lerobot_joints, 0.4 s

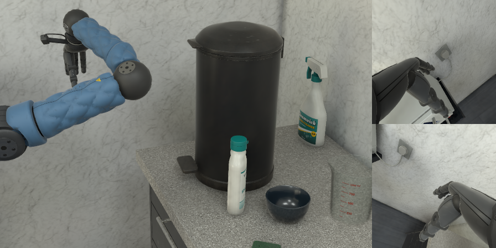R joints 17 108 6 116 99 -68 28, 412 -436 315, 0 0 -100, 100 0 0, 96, tips 17 -13 122, 29 106 124, 6 107 125, -18 107 121. L joints 113 5 -81 86 73 -97 79, 496 -55 328, 0 0 -100, -100 0 0, 96, tips 17 13 122, 29 -106 123, 6 -107 125, -18 -107 121. Torso joints 474. Camera -1305 -377 958, 88 -21 -43, -23 -97 0
{"right_j1.pos": 17.2, "right_j2.pos": 107.8, "right_j3.pos": 6.3, "right_j4.pos": 115.6, "right_j5.pos": 98.6, "right_j6.pos": -68.4, "right_j7.pos": 28.3, "right_grip.pos": 100, "right_thumb_x.pos": 16.8, "right_thumb_y.pos": -12.7, "right_thumb_z.pos": 121.9, "right_index_x.pos": 29.1, "right_index_y.pos": 105.9, "right_index_z.pos": 123.5, "right_middle_x.pos": 5.6, "right_middle_y.pos": 107.0, "right_middle_z.pos": 124.6, "right_ring_x.pos": -18.0, "right_ring_y.pos": 106.8, "right_ring_z.pos": 121.1, "left_j1.pos": 112.5, "left_j2.pos": 4.9, "left_j3.pos": -80.5, "left_j4.pos": 85.7, "left_j5.pos": 73.0, "left_j6.pos": -96.5, "left_j7.pos": 78.7, "left_grip.pos": 100, "left_thumb_x.pos": 16.9, "left_thumb_y.pos": 12.6, "left_thumb_z.pos": 122.0, "left_index_x.pos": 29.1, "left_index_y.pos": -106.0, "left_index_z.pos": 123.5, "left_middle_x.pos": 5.6, "left_middle_y.pos": -106.9, "left_middle_z.pos": 124.6, "left_ring_x.pos": -18.0, "left_ring_y.pos": -107.0, "left_ring_z.pos": 121.0, "t1.pos": 474.0}

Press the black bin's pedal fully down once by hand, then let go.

{"right_j1.pos": 19.4, "right_j2.pos": 107.8, "right_j3.pos": 4.4, "right_j4.pos": 116.3, "right_j5.pos": 97.5, "right_j6.pos": -69.7, "right_j7.pos": 31.5, "right_grip.pos": 100, "right_thumb_x.pos": 16.8, "right_thumb_y.pos": -12.7, "right_thumb_z.pos": 121.9, "right_index_x.pos": 29.1, "right_index_y.pos": 105.9, "right_index_z.pos": 123.5, "right_middle_x.pos": 5.6, "right_middle_y.pos": 107.0, "right_middle_z.pos": 124.6, "right_ring_x.pos": -18.0, "right_ring_y.pos": 106.8, "right_ring_z.pos": 121.1, "left_j1.pos": 112.5, "left_j2.pos": 4.9, "left_j3.pos": -80.6, "left_j4.pos": 85.7, "left_j5.pos": 73.0, "left_j6.pos": -96.5, "left_j7.pos": 78.6, "left_grip.pos": 100, "left_thumb_x.pos": 16.9, "left_thumb_y.pos": 12.6, "left_thumb_z.pos": 122.0, "left_index_x.pos": 29.1, "left_index_y.pos": -106.0, "left_index_z.pos": 123.5, "left_middle_x.pos": 5.6, "left_middle_y.pos": -106.9, "left_middle_z.pos": 124.6, "left_ring_x.pos": -18.0, "left_ring_y.pos": -107.0, "left_ring_z.pos": 121.0, "t1.pos": 474.0}
